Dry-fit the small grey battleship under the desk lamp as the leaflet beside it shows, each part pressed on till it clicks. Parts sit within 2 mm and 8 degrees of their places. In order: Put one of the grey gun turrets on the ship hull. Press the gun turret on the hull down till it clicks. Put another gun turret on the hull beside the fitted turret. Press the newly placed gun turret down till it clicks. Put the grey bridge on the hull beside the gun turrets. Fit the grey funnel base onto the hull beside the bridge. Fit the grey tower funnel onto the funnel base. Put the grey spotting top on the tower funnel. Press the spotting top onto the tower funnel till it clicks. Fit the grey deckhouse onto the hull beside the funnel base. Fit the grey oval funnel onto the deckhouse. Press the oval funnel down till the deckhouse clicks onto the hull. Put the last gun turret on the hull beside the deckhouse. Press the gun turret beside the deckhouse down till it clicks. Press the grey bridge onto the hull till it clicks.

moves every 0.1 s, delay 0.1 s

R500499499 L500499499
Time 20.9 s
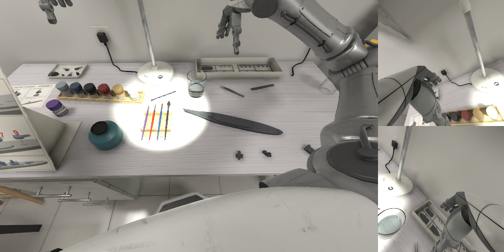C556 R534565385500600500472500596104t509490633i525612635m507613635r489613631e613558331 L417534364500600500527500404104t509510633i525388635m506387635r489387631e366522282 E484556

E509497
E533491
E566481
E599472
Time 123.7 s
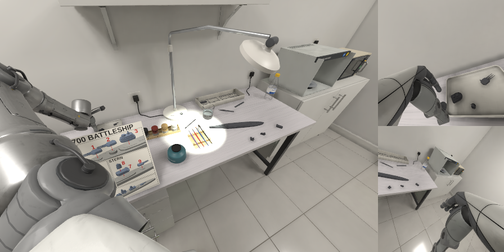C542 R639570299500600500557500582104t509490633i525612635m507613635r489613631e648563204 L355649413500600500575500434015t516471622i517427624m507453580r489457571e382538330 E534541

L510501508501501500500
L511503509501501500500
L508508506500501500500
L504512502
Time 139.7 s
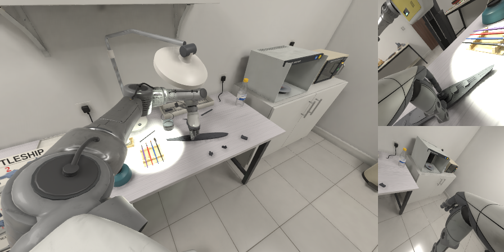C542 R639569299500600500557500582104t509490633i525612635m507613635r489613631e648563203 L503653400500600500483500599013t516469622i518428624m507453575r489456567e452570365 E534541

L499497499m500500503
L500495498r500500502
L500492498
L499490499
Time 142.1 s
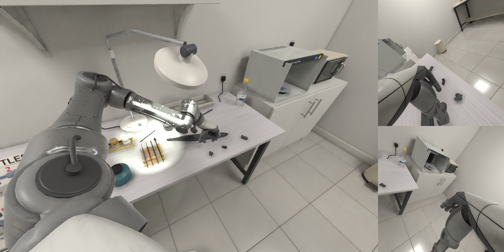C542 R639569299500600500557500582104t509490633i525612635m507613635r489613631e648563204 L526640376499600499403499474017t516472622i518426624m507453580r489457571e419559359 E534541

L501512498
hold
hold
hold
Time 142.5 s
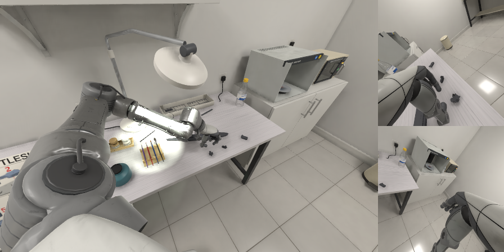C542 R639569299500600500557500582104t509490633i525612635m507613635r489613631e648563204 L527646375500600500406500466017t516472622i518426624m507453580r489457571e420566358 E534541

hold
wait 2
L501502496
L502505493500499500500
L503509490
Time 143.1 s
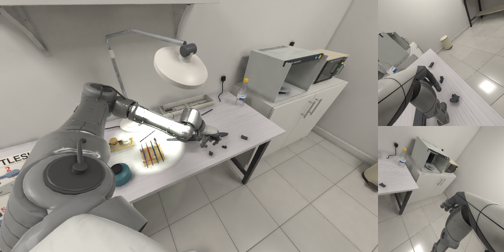C542 R639569299500600500557500582104t509490633i525612635m507613635r489613631e648563204 L528646374500600500406500466017t516472622i518426624m507453580r489457571e420567358 E534541

L504511489500498500500
L503513492
L501515495
L500513498
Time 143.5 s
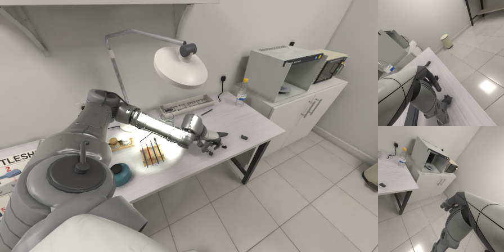C542 R639569299500600500557500582104t509490633i525612635m507613635r489613631e648563204 L529652371500600500407500464017t516472622i518426624m507453580r489457571e421572358 E534541

L499511499
L499507499
L499504499
L500502499
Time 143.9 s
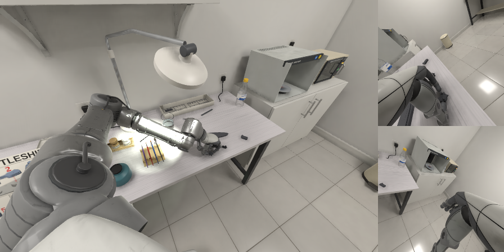C542 R639569299500600500557500582104t509490633i525612635m507613635r489613631e648563204 L529656370500600500407500464017t516472622i518426624m507453580r489457571e421576357 E534541

hold
hold
L499499500t500499500i500502499
Lt501495500i501506499
Li501505500
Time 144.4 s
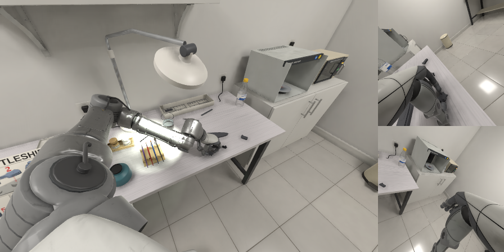C542 R639569299500600500557500582104t509490633i525612635m507613635r489613631e648563204 L529657370500600500407500464016t516472622i518427623m507453580r489457571e422577357 E534541

Lt501495500i501504500
Lt501496500i500504500
Lt501496500i500505500
Lt500499500i500501500
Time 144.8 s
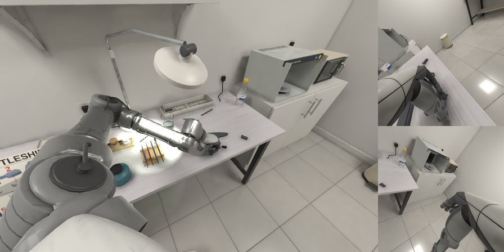C542 R639569299500600500557500582104t509490633i525612635m507613635r489613631e648563204 L529657370500600500407500464008t517467622i518432624m507453580r489457571e422577357 E534541

Lt500498499i500501499m500500498r500500498
Lt500498499m500500497r500500497
Lt500497500i500503499m500500496
Lt500497500r500499498
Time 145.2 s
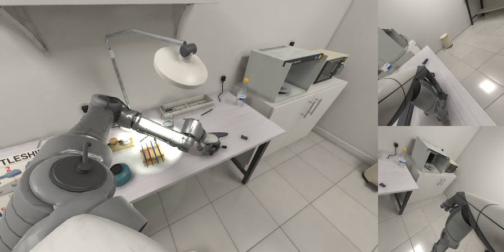C542 R639569299500600500557500582104t509490633i525612635m507613635r489613631e648563204 L529657370500600500407500464008t517466622i518432624m507453578r489457569e422577357 E534541

hold
hold
L499498499
L499495499
L500491499
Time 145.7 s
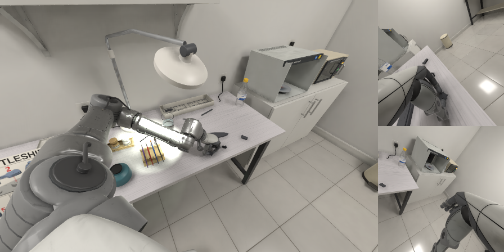C542 R639569299500600500557500582104t509490633i525612635m507613635r489613631e648563204 L529656370500600500407500464007t517466622i518432624m507453576r489456567e421576357 E534541

L500488499t500498499i500503499m500500499r500500499
L500487499t500498499
L500488499
L499490500
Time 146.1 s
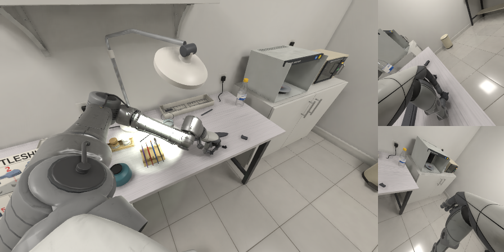C542 R639569299500600500557500582104t509490633i525612635m507613635r489613631e648563204 L529652370500600500407500464005t517464622i518434623m507453575r489456567e421574358 E534541

L499492500
hold
hold
hold
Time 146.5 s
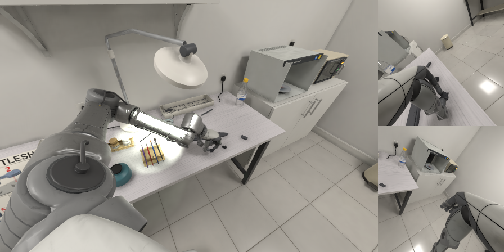C542 R639569299500600500557500582104t509490633i525612635m507613635r489613631e648563204 L529649371500600500407500464005t517464622i518434623m507453575r489456567e421572358 E534541

L500502499
L500506499
L499510499
L499511499
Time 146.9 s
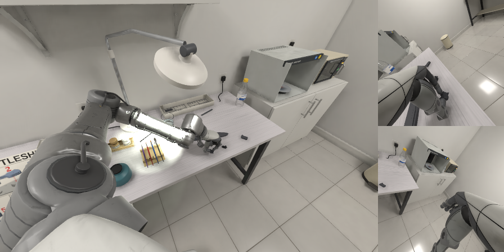C542 R639569299500600500557500582104t509490633i525612635m507613635r489613631e648563204 L529651370500600500407500464005t517464622i518434623m507453575r489456567e421573358 E534541

L499510499
L500508499
L500506499
L499504500
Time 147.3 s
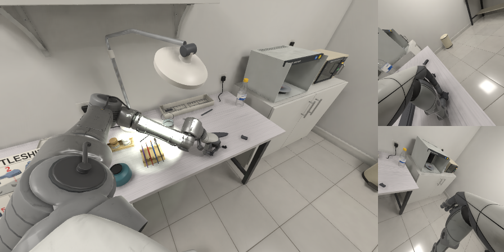C542 R639569299500600500557500582104t509490633i525612635m507613635r489613631e648563204 L529656370500600500407500464005t517464622i518434623m507453575r489456567e421576357 E534541

hold
Li500501500
Lt500499500
Lt500501500i500499500
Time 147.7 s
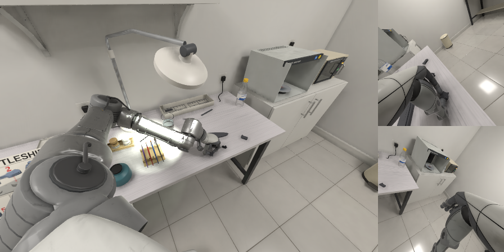C542 R639569299500600500557500582104t509490633i525612635m507613635r489613631e648563204 L529656370500600500407500464004t517464622i518434623m507453575r489456567e421577357 E534541

hold
Lt500502500i500499500
Li500499500
Lt499504500i499496500m500500501r500500501
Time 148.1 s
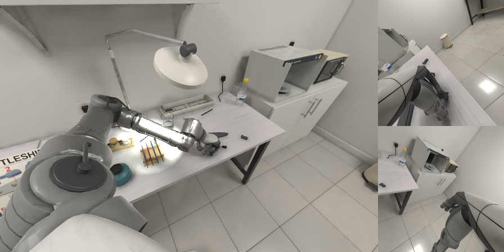C542 R639569299500600500557500582104t509490633i525612635m507613635r489613631e648563204 L529656371500600500407500464007t517466622i518433623m507453575r489456567e421577357 E534541

L500499499t499507500i499493500m500500503r500501502
Li499493500m500500504r500501503
Lm500500504r500501503
hold
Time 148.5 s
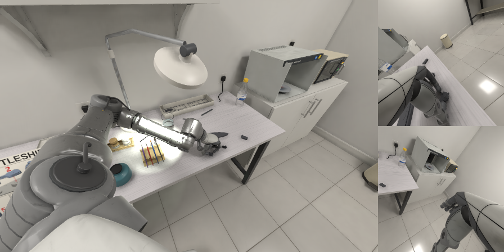C542 R639569299500600500557500582104t509490633i525612635m507613635r489613631e648563204 L529656370500600500407500464016t516472622i517426623m507453578r489457569e421577357 E534541

Lr500500502
Lt500501500
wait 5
L499499498500496500500
L499499498500491500500e502506499
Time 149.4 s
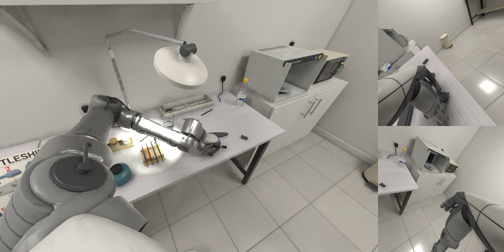C542 R639569299500600500557500582104t509490633i525612635m507613635r489613631e648563204 L529656371500600500407500463018t516473622i517425623m507453580r489457571e421578357 E534541

L500500497500487500500
L500500496501484500500
L500500496501483500500
L500500496500484500500
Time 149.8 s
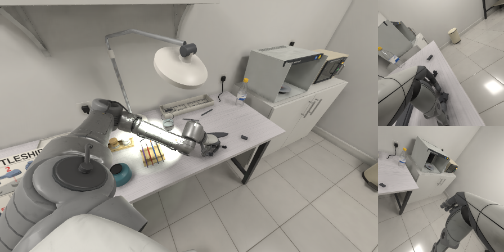C542 R639569299500600500557500582104t509490633i525612635m507613635r489613631e648563204 L529657370500600500415500448018t516473622i517425623m507453580r489457571e421582356 E534541

L500500497500487500500
L500499498501491500500
L500499498501495500500
hold
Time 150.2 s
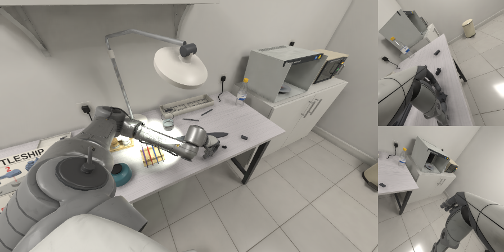C542 R639569299500600500557500582104t509490633i525612635m507613635r489613631e648563204 L529657369500600500427500431018t516473622i517425623m507453580r489457571e423588354 E534541

hold
hold
Lt500497500i500503500
Lt501496500i501504500
Li501504500
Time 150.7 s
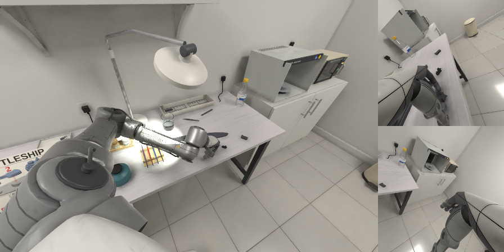C542 R639569299500600500557500582104t509490633i525612635m507613635r489613631e648563204 L529657368500600500428500431016t516472622i517427623m507453580r489457571e423588354 E534541

Lt501496500i501504500
Lt500496501i500504501
Li500504501
Lt501496500i500505500
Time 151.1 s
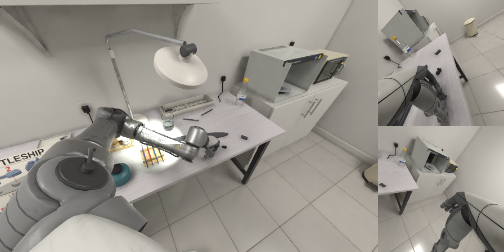C542 R639569299500600500557500582104t509490633i525612635m507613635r489613631e648563204 L529657368500600500428500431009t517467622i518432624m507453580r489457571e423588354 E534541

Lt500499499i500502499
Lt500497499i500502498m499500498r500500498
Lm500500497r500500497
Li500503499m500500497r500500497
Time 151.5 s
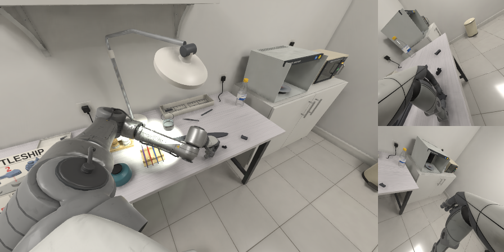C542 R639569299500600500557500582104t509490633i525612635m507613635r489613631e648563204 L529657369500600500428500431008t517467622i518433624m507453579r489457570e423588354 E534541

Lm500500497r500499497
hold
hold
L499497499
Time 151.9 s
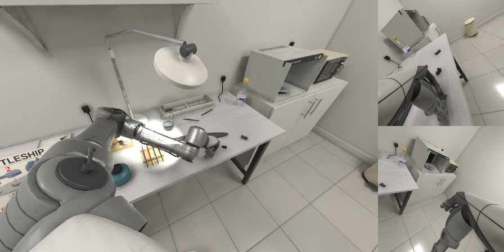C542 R639569299500600500557500582104t509490633i525612635m507613635r489613631e648563204 L529657369500600500428500431007t517466622i518433624m507453575r489456567e423588354 E534541

L499495499
L499491500
L500488500
L500487499
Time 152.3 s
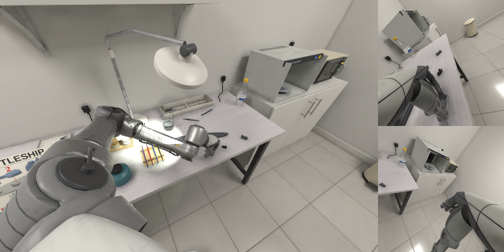C542 R639569299500600500557500582104t509490633i525612635m507613635r489613631e648563204 L529654369500600500428500431007t517466622i518433624m507453575r489456567e423587354 E534541

L500488499
L499490500
L499492500
hold
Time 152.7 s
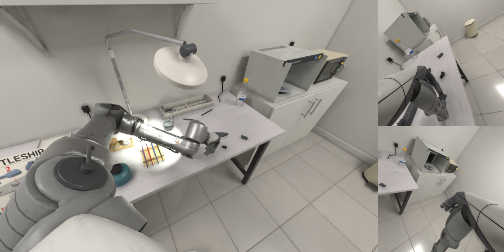C542 R639569299500600500557500582104t509490633i525612635m507613635r489613631e648563204 L529650369500600501428500431007t517466622i518433624m507453575r489456567e422584355 E534541

hold
hold
L499490500500498500500
L496480504500495500500e501485505
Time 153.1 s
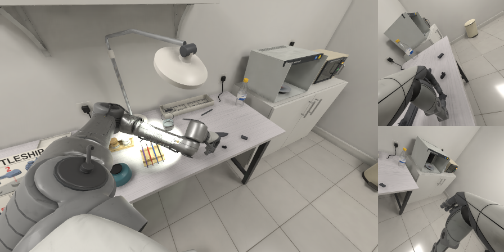C542 R639569299500600500557500582104t509490633i525612635m507613635r489613631e648563204 L529649369500600500428500431007t517466622i518433624m507453575r489456567e422584355 E534541

L490473513500487500500e499482505
L484471522499479500500
L481476528500473500500
L478483532500469501500
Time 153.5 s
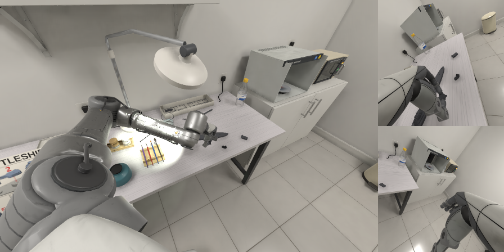C542 R639569299500600500557500582104t509490633i525612635m507613635r489613631e648563204 L523637378500600500451500413007t517466622i518433624m507453575r489456567e421577357 E534541

L478491533500468501500
L478497534501468500500
L478505533501469500500e511507502
L480512531500471501500e513507503
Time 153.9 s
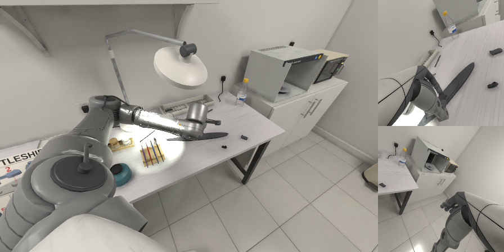C542 R639569299500600500557500582104t509490633i525612635m507613635r489613631e648563204 L515635390501600500490500400007t517466622i518433624m507453575r489456567e422577357 E534541

L484519524500477501500
L488522517501483501500
L493520509501490501500
L496514503
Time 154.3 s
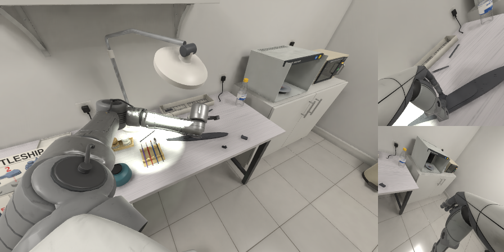C542 R639569299500600500557500582104t509490633i525612635m507613635r489613631e648563204 L509643400500600499521499402007t517466622i518433624m507453575r489456567e426581357 E534541

L498507500501499500500
hold
hold
hold
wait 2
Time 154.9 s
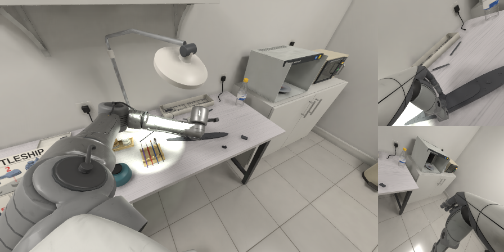C542 R639569299500600500557500582104t509490633i525612635m507613635r489613631e648563204 L508646400500600500523500403007t517466622i518433624m507453575r489456567e427584357 E534541

hold
L502501500
L504504500
L505507500
L506508501
L505508500
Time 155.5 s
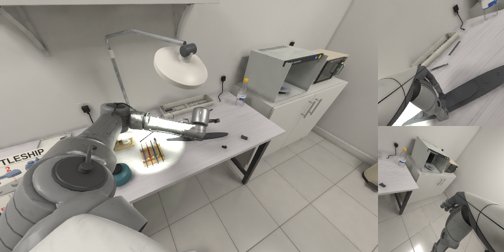C542 R639569299500600500557500582104t509490633i525612635m507613635r489613631e648563204 L510648401500600500523500403007t517466622i518433624m507453575r489456567e429585357 E534541

L503508500
L501507500
L500505499
L499503499
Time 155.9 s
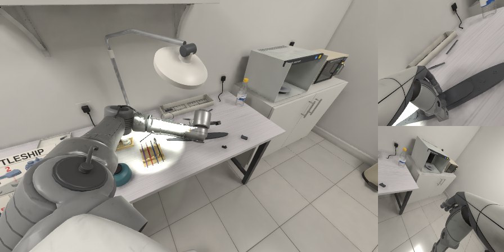C542 R639569299500600500557500582104t509490633i525612635m507613635r489613631e648563204 L512652401500600500523500403007t517466622i518433624m507453575r489456567e431588357 E534541

L499502499
L499502499
L499502499
hold
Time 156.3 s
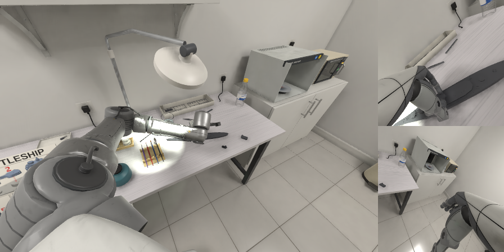C542 R639569299500600500557500582104t509490633i525612635m507613635r489613631e648563204 L512653401500600500523500403007t517466622i518433624m507453575r489456567e431588356 E534541

L499501500
hold
hold
hold
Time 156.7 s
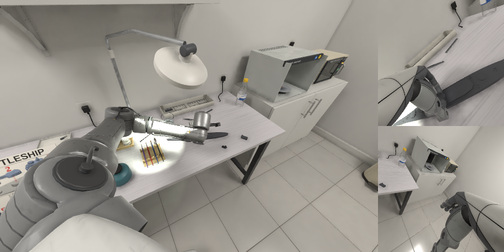C542 R639569299500600500557500582104t509490633i525612635m507613635r489613631e648563204 L512654401500600500523500403007t517466622i518433624m507453575r489456567e431589356 E534541

Lt499498500i500501500
Lt500501500i500501500
Li500499500
Lt500501500
Lt500501500i500498500
Lt500501500
L500499499t499505500i499494500
Li499493500m500500503r500501502
Li499493500m500500504r500501503
Lt500501500i500498500m500500504r500501504
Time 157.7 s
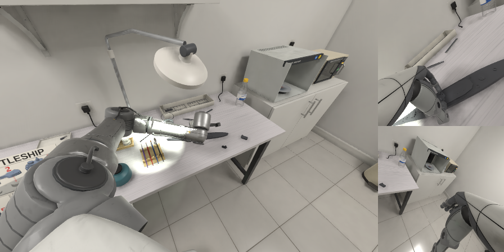C542 R639569299500600500557500582104t509490633i525612635m507613635r489613631e648563204 L512654401500600500523500403017t516472622i517426624m507453577r489456568e431589356 E534541

L499498499i500501500
L499495499
L499491499m500500501
L500488500
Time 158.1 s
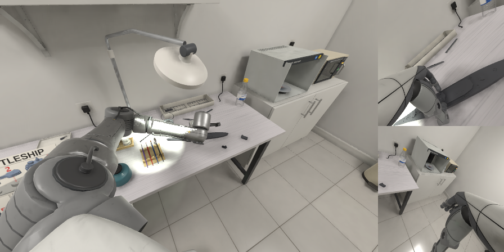C542 R639569299500600500557500582104t509490633i525612635m507613635r489613631e648563204 L512653401500600500523500403017t516473622i517425624m507453579r489457571e431589356 E534541

L500488500
L500489499e501493503
L501487498500501500500t501496500i501504500e501492503
L503482497500502500500t501495500i501505500e501491503
